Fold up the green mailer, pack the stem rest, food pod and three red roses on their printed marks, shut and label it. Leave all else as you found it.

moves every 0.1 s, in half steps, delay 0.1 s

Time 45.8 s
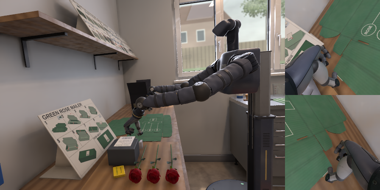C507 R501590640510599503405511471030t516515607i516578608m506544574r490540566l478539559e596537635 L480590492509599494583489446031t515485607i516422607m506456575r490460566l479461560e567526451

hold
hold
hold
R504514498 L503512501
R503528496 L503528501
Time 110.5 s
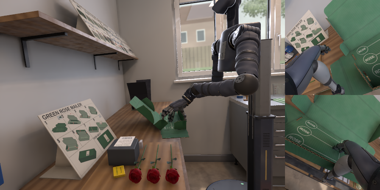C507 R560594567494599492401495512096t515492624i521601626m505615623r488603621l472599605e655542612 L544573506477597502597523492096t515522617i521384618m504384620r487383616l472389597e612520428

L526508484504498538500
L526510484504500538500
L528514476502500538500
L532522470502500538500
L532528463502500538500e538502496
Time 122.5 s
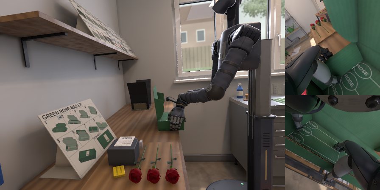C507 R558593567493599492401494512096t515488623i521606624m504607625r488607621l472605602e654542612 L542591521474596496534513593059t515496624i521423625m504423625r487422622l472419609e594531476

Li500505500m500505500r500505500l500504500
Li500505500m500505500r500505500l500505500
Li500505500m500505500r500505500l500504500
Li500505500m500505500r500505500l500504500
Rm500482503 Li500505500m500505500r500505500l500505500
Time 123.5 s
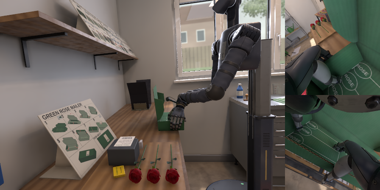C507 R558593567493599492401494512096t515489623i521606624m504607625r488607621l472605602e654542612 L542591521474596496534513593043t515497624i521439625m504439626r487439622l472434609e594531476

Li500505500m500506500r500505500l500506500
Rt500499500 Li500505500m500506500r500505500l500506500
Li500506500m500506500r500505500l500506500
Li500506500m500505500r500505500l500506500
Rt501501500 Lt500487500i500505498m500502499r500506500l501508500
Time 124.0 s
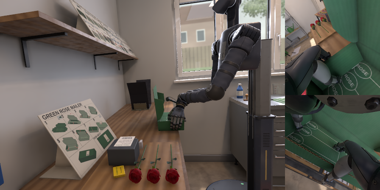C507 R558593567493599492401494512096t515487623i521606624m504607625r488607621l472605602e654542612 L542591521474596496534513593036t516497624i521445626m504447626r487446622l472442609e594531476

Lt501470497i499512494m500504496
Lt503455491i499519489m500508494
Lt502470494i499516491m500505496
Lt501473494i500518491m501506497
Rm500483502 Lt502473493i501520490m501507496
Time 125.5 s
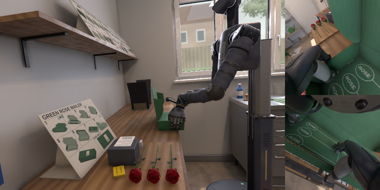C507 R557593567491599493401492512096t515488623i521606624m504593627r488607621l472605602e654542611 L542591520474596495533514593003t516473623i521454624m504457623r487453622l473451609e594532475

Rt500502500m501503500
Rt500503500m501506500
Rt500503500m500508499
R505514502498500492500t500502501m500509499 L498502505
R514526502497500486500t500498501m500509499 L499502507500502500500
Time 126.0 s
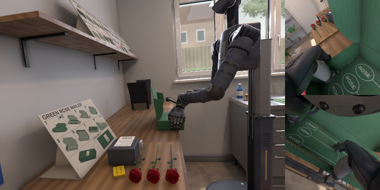C507 R558593567493599492401494512096t515491623i521606624m504599626r488607621l472605602e654542611 L542591520474596495533514593003t516473623i521453624m504456623r487453622l473451609e594531476

R517532502496500484500t500497500m500509499 L500502509
R513532502497500486500t500497500m500507501 L497502508502502499500
Rm500505502 L497504508
hold
hold
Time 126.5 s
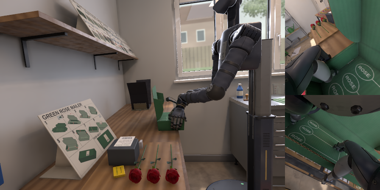C507 R559593566495600492401496512096t515488623i521606624m504606624r488607621l472605602e654542612 L542591520473596495534514593003t516472623i521453625m504456624r487453622l473451609e594531476

R505530504
hold
Rm501503503 Lt502467486m501512492
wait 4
Rm500503502
L498502505
L497504504
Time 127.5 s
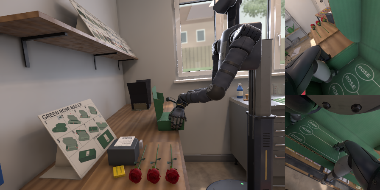C507 R560593566494600492401495512096t515488623i521606624m504606625r488607621l472605602e654542612 L542591520473596495534514593003t516472623i521453624m505456624r487453622l473451609e594531476

L496504502
L497504499
L496504497
hold
hold
Rm499504501 L498506501493500499500
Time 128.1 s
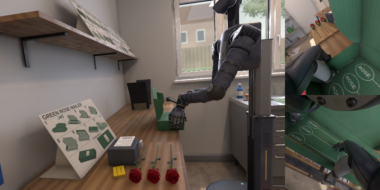C507 R560593567494599492401495512096t515488623i521606624m505606626r488607621l472605602e655542612 L542591520473596496534513593003t517473623i521454624m505457623r487453622l473451609e594532475

L498508501485500501500
R502532504 L497508504482500500500
L497510504484500499500t500474491i497521489m501509494
Rm499503501 L498510505493502499500t500491498i499507497m500503498
L497510504502502499500t500501500i500499500m500499500r500499500l500499500
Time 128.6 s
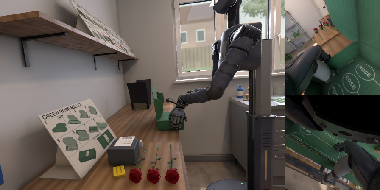C507 R560593566494599492401495512096t515488623i521606624m504607625r488607621l472605602e654542611 L542591520472595485533524591004t517473623i521453625m504456624r487453622l473451609e594531480

L497508504505500497500t500502500i500499500m500498500r500497500l500497500
L497508506507500496500t500503500i500498500m500497500r500496500l500496500
L497506508508502498500t500504500i500493502m500496500r500495500l500495500
L497502508506502499500t499510501i501479499m500483501r500484500l499482500
L497484506506500495500t498507501i501476497m500475500l500483500
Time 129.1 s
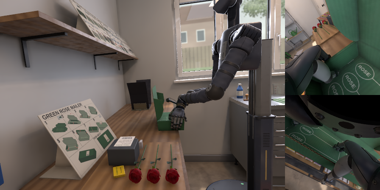C507 R560593566494600492401495512096t515488623i521606624m503607625r488607621l472605602e654542611 L542591521472596492534518592013t517477623i521448626m504451624r487448622l473446609e594532478

Rm500503501 L493464504508498494500t498502501i499482497m500479500r501490499
L492454502508498494500t499496501i499494500m500491501r500492500l501494500e484488479
L494456501507500492500t500493500i499502502l500497500
Rm500502502 L493460508507500492500m500502501e497498495
L491464518509498491500e543528527
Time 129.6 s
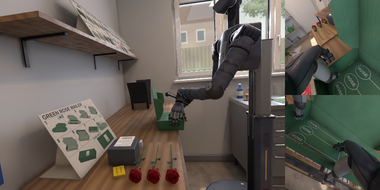C507 R560593566494600492401496512096t515488623i521606624m504607625r488607621l472605602e654542611 L542580522478598499534509593034t515478624i521429625m504430625r487431622l473429609e592530474

R503530505 L492472529510496488500e575546565
L496486531507492487500e565534577
L495496521503494492500e531514551
hold
hold
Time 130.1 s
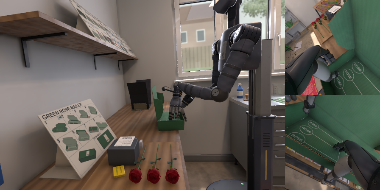C507 R560593567495599491401496512096t515488623i521606624m505607625r488607621l472605602e654542612 L543574529487599504531500595031t515476624i521431626m504431625r487430622l473428609e604537487

hold
hold
hold
L493506504
L491506505
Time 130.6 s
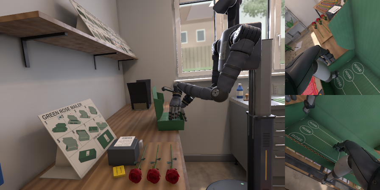C507 R560593567494600492401496512096t515488623i521606624m504607625r488607621l472605602e654542612 L542574528486599504531500595031t515476624i521431626m504431625r487430622l473428609e604537487

hold
L494504501
Rm499502502
hold
L494508501
L493516499501500497500
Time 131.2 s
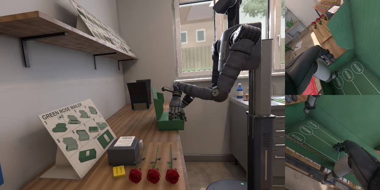C507 R560593566494599492401495512096t515488623i521606624m504607625r488607621l472605602e654542612 L542575528486599504531500595031t515476624i521431626m504431625r487430622l473428609e604537487

L493522499
L493520504499500498500
L495522507
Rm500501501 L496528509m500498502
L497530511
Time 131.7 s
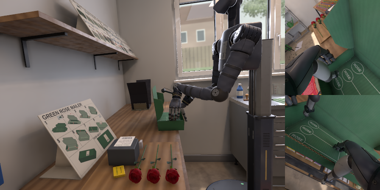C507 R560593566495600492401496512096t515488623i521606624m504608625r488607621l472605602e654542612 L542577528486599503530501595030t515476624i521431625m504432623r487430622l473428609e604537488

Rm500500501
Rm500499501 Lm500498504
Rm500498502
Li500502500
Lm499498505
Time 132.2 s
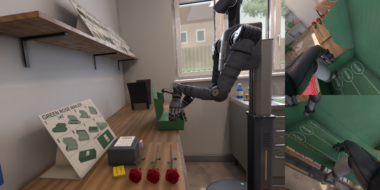C507 R560593566495600492401496512096t515488623i521606624m504608624r488607621l472605602e654542612 L542577529486599502530502595031t515476624i521430626m504431623r487430622l473428609e604537489

Rm499497503
R500520504 L494520510504510495500m499497505
R498506505 L492506511503526494500m500497505
R497492504m499496502 L489492513503536494500i500499500
R497480504m499495501 L488480511502538495500
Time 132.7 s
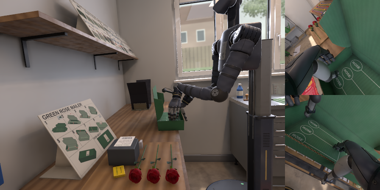C507 R560592567498600491401499512096t515488623i521606624m504607627r488607621l472605602e654542612 L541576530490599504546501589031t515476624i521431626m503429628r487430622l473428609e603537485

R497466511500502496500 L492476511501538497500m501500500
R500456522504502500500m501500499 L498486514501536497500m500502498
R502454533506502503500m501502498 L499498521500536496500m500502497e484490479
R496454540507502505500 L496504522500536496500
R494454544508500507500 L493508522499536494500
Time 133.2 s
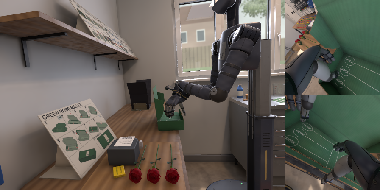C507 R559581574497600495401498514096t515488623i521606624m504606625r488607621l472605602e653541617 L540573535496600506574499568031t515476624i521431626m504431626r487430622l473428609e600535479

R493454547510500506500m500499500l500499500 L494510523499536494500
R501466554507502505500t500508501i500492501m500490500r500491500l500493504e505484540 L497512520500536496500
R508482563505502504500t500511501i500489501m500487500r500489500l500492504 L499516516501536497500
R517494575502500504500t500511501i500490501m500488500r500487500l500495503 L500522513502538499500
R519502580500500504500i500495500m500495500r500494500l500495502 L501526511500536500500
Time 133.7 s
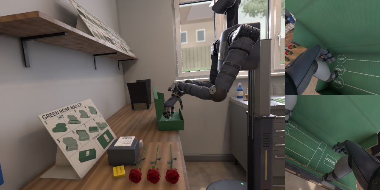C507 R560573591492600501401492514082t515498624i521595625m504594625r488596621l472597606e657536629 L539577540502600506593496538031t515476624i521431626m504431625r487430622l473428609e598533474

R519506583500500504500t500506500i500495500m500496500r500494500l500494502 L503526510500536500500
R519506583500500504500i500495500l500498501 L502526508503536501500
R520506582t500507500i500498500l500498501 L502530508503536501500e493492470
R522510581501500502500t500518500i500492501m500494500 L501536506500536500500
R524518576501500502500t499500500i500499500m500499500 L499540503500536500500
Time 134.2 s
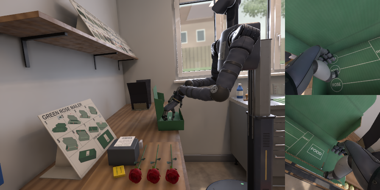C507 R565575614489599501402489514065t515509624i521589626m504589625r488590621l472593608e668524645 L539585543504600505600496503031t515476624i521431626m504430625r487430622l473428609e596532467

R524528571t500496500e528458537 L501546502502534499500
R518532552e519472524 L504540498502522499500
R509530527t500496500e509494504 L506528499501510502500
R505530509e503506492 L508520498
R502530504e502510490 L512522498
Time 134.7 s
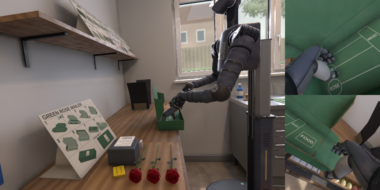C507 R569583625488599501402488514069t515504625i521589625m504589625r488590621l472592608e673519649 L540593543503600505599497485031t515476624i521430625m504431625r487430622l473428609e597531464

R499524503e500508491 L512526498
Re500504496
hold
Li501501500
Lt500498500m501499501
Lt500492498i500504499m500501500
Lt501485497i500508499m500503500
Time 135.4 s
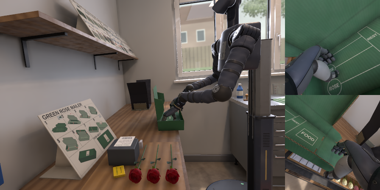C507 R570585626488599501402488514070t515504625i521589625m504589625r488590621l472592608e673520648 L540593543501600505599499485031t516476624i521430625m504431624r487430622l473428609e597532464

R498500501 Lt501483496i500510498
Lt501488497m500504500
Lt499512503i500499501m500498502
Li500496502
Li500493502m500495503
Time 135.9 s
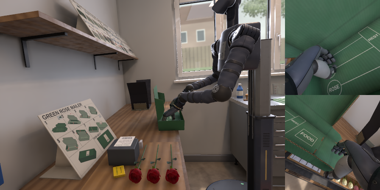C507 R570585626488599501402488514070t515504625i521589625m504589625r488590621l472592608e673520648 L540593543502600505599499485020t516469623i521435624m504433624r487430622l473428609e597532464

R492500502 Lt499508501i500493502m501496503
R469498501501500502500 Lt499506501m501496503
R449496497502502504500 Li501493502
R443498489 Lt499504501
R447500480 Li500492501m501496503
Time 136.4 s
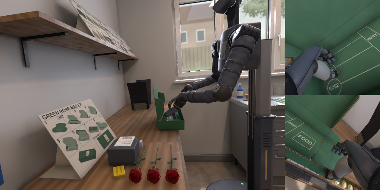C507 R563584625486599502402486515071t514503624i521589625m504589625r488590621l472592608e666523646 L541593543502600505599499485028t515475624i521434625m504431624r487430622l473428609e598532464

R453500470
R463502463t502502500 Li500491501
R473502458
R484502452t503502500 Lm501495503
R493502452
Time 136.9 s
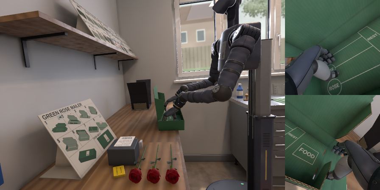C507 R553584616487599502402486514069t514504624i521589625m504589625r488590621l472592608e659530638 L541593543502600505599499485030t515476625i521431625m504431625r487430622l473428609e597532464

R501502454499500498500 Lt499503500i501493501
R508506460499500494500 Lm500495504
R510506468499500489500t502499500e491506491 Li500492501
R513506477498500488500 Li500493501
R513506486498500488500 Lm500494504
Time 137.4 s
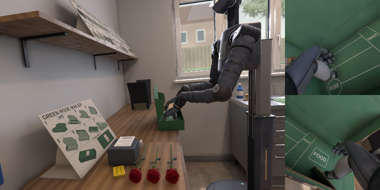C507 R556585605492600501401492514068t516506624i521589625m504589625r488590621l472592608e657533634 L540593543502600505599499485033t515478625i521429625m504432625r487430622l473428609e597532464

R507506492t501498500 Lt500499500
Li500495501
Li500496501m501493504
R495502507t501496500 Lt501498500
R483498527501500506500 Lm501492504
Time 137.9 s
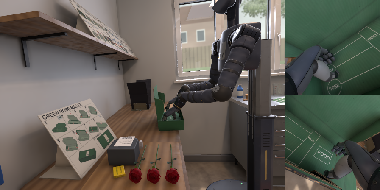C507 R557585603496600501401496514067t516506625i521589625m504589625r488590621l472592608e657533634 L540593543502600505599499485033t514478625i521429626m504432625r487430622l473428609e597532464

R472492551502500512500t500496500 Li500497501
R473490566503500514500
R478488570501500511500t499499500 Li500498501m500492504
R479482572t499501500 Lm500491504
R474478568501502502500t499502500 Li500499500
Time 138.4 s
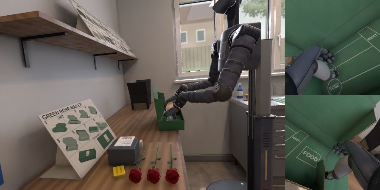C507 R551582620486599502402486514072t516502625i521589625m504589625r488590621l472592608e657527642 L541593543501600505599499485032t515476625i521429626m504431625r487430622l473428609e598532464

R462474552502502504500
R452478534 Li500500499
R450498522
R456522512 Li500501500
R477542503 Lt500499500m501490504
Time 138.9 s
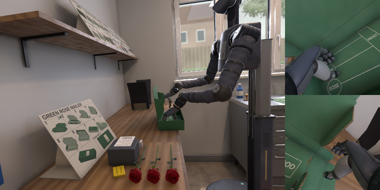C507 R541578629485599503402485515070t515504625i521589625m504589625r488590621l472592608e649525644 L540593543502600505599499485032t515476625i521429625m504432625r487430622l473428609e597532464

R498548501 Li500502500
R523536492
R538518487 Li500502500m501489504
R541508479499502503500e542506494 Li500503500
R539506471499508503500e542514480
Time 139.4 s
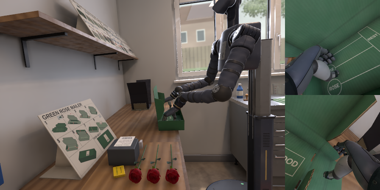C507 R546586627484599503402484515071t515504625i521591625m504589625r488590621l472592608e655528642 L540593543502600505599499485031t515476625i521429626m504432625r487430622l473428609e597532464

R530506457501516502500e537530454 Lt500499499m500488504
R521504449502522504500e529542431
R507502444503528505500i501498500e518546414 Li500504499
R495500446503532505500e503546402 Lt500501500
R487502448503534505500i501498500 Lm500487504
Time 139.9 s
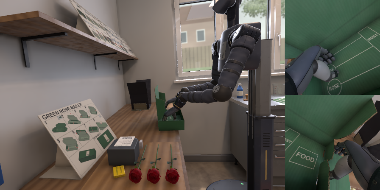C507 R552587615481598507408480534070t515504625i521590625m504589625r488590621l472592608e661538622 L540593543502600505599499486030t515475624i521430625m504432625r487430622l473428609e598532464

R481502451503534505500 Li499503500
R476502454505534506500e468520422
R471502461505532506500e457512448 Lm501487505
R468502469505526506500e454506468
R469502476505520504500e454502481 Li500502500
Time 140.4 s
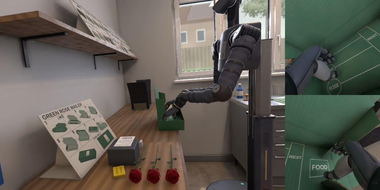C507 R547587603478596517426472561069t515504625i521588625m504589625r488590621l472592608e653544604 L541593543502600505599499485030t515476624i521432625m504431625r487430622l473428609e598532464

R471504484505516504500e460500487 Lm501487505
R474504489504510503500i500501501e466500491 Li500501500
R483502493503504501500e479498502
R490502498e488498511
Ri501501500
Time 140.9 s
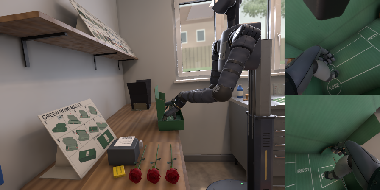C507 R542587600478595522432469566069t515504625i521588626m504589625r488590621l472592608e645543603 L541593543502600505599499485030t515476624i521432625m504431625r487430622l473428609e598532464

hold
Ri501502499 Li500501500m500487506
Ri501503499 Li499500500
Lm500486506
Re496498509 Li500499500
R498498501i500503500
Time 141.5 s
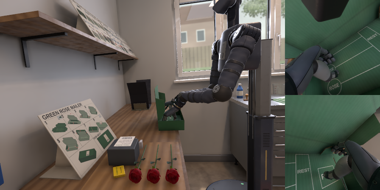C507 R542587600478595522432469566069t515504625i521588625m504589625r488590621l472592608e645543604 L541593543501600504599499485030t515476624i520432625m504431625r487430622l473428609e597532464

R510484502501496502500i500503500
R526468502502490504500e534498530
R539454509504482503500e549492551 Lm501485505
R545446517504476503500e558486564
R548442518503474505500i500499500e562478571
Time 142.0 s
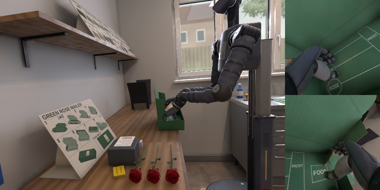C507 R551576602472594521425465556071t515504625i521591625m504589625r488590621l472592608e655541614 L541593543501600504599499485030t515476624i521431625m504431625r487430622l473428609e597532464

R542448516503476505500 Lm500485505
R522470511503486501500
Ri500499500
hold
R493504499500500500500
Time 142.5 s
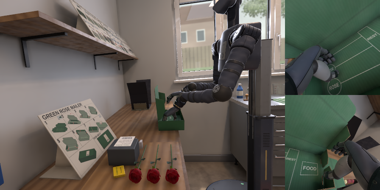C507 R557568604468593519420462547070t515504625i521590625m504589625r488590621l472592608e663538624 L541593543502600504599499485030t515476624i521431625m504431625r487430622l473428609e597532464

hold
hold
hold
Lm501485504
R494504501
hold
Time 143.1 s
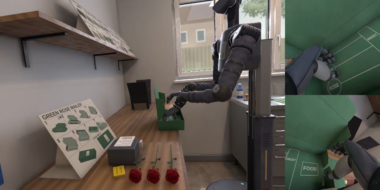C507 R557569604467593519420462547070t515504625i521590625m504589625r488590621l472592608e663538623 L541593543502600504599499485030t515476624i521431625m504431625r487430622l473428609e598532464

R494504501
Lm500485505
R496502500
Ri500499500m500499500r500499500l500498501
R511506521501492502500t500508500i500491500m500491500r500490500l500492501
R533510555504478507500t500504500i500497500m500499500r500494500l500494501 Li501499500
R550514578505468513500t501521499i499490500m500495500r500494500l500495500
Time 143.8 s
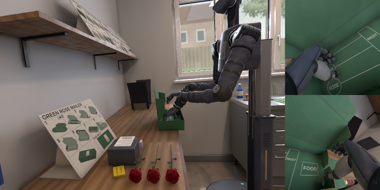C507 R559569607465592519419460543062t515508625i521585625m504584625r488585621l472587609e669533631 L541593543502600505599499485030t515476624i521431625m504431625r487430622l473428609e598532464

R553516583506466515500t500503500i500495500m500495500r500495500l500496500e579408599
R547526581505466513500t500503500m500495500l500496500
R538538582503468514500t499499500m500499500
R529536564502476517500t501517497i500492499m500498499e562486476
R523530535502490517500t500500499i500499500m499500500e553520441 Li499500500
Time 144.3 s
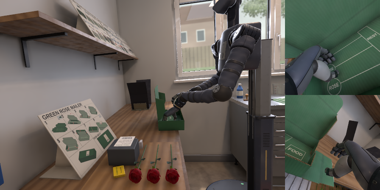C507 R572575629447585509417447515048t515516625i521579625m504581625r488579621l472581609e688516644 L541593543502600504599499485031t515476624i522430625m504430625r487430622l473428609e598532464

R517526520503500514500t500496500m500498500e537530438 Lm501485506
R516522517503502514500e522520457
R516526517503500519500e503502496
R521534523506500529500e479490533 Lm500486505
R525536525505498536500e465498532
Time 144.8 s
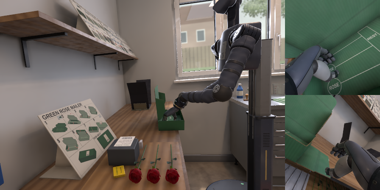C507 R578582635434574511427433511047t515516624i521578625m504579625r488579621l472581609e691519639 L541593543501600504599499485031t515476624i521430625m504430625r487430622l473428609e597532464

R520536521503498537500
R511538512505498536500
R503540505505500536500
R490534503504500529500e430544478
R472524503503500519500e425526499
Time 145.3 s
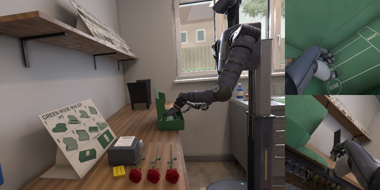C507 R582591639412546513455411507048t515516624i521578625m504579625r488579621l472581609e677528636 L541593543501600504599499485031t515476624i521430625m504430625r487430622l473428609e598532464

R455514510502500512500e428516509
R449508511501502506500e433510510
R455504510501502502500e448502509
Re475500504
hold
